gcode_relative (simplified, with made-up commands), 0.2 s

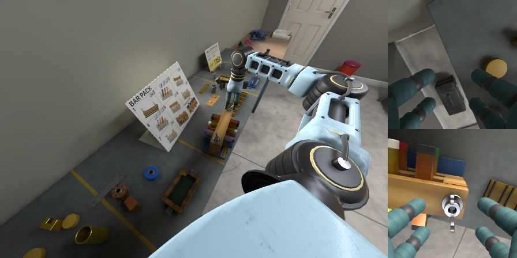R 442 -510 159, 0 0 -100, 67 -75 0, 55, tips 18 -36 131, 19 35 131, -19 35 131, -19 -35 131. L 401 510 181, 0 0 -100, 1 -100 0, 38, tips 19 27 131, 19 -26 131, -19 -27 131, -19 27 132. Base. Head -35 50. Camera 116 -45 581, 53 -38 -76, -58 -81 0

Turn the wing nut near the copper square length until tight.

T1 G91 G1 X0.0 Y-0.2 Z0.6 A0.0 B-0.1 C21.2 S59.7
T2 G91 G1 X0.0 Y0.0 Z0.0 A0.0 B0.0 C0.0 S38.2
